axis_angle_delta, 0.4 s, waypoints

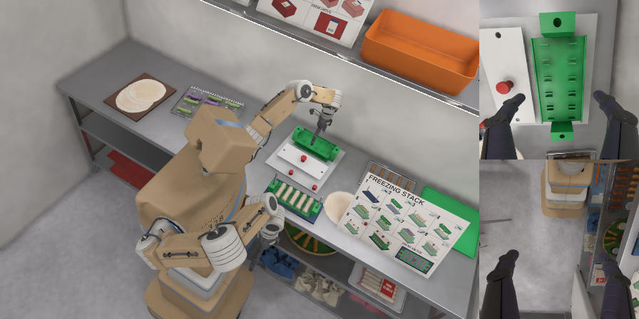R 282 -33 242, 0 0 -100, 0 100 0, 126, tips 0 -74 146, 0 74 147. L 198 740 102, 0 0 -100, 7 100 0, 112, tips 0 64 146, 0 -64 147. Base. Camera 403 -583 1414, -27 57 -78, 85 53 9

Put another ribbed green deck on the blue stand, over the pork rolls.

right position: 0.0 0.0 0.0; rotation: 0.94 -0.33 -0.01 0.1
left position: 0.0 0.2 -2.7; gripper: 11.2; thumb: 0.0 0.0 0.0; index: 0.0 0.0 0.0
base: 0.0 0.0 0.0
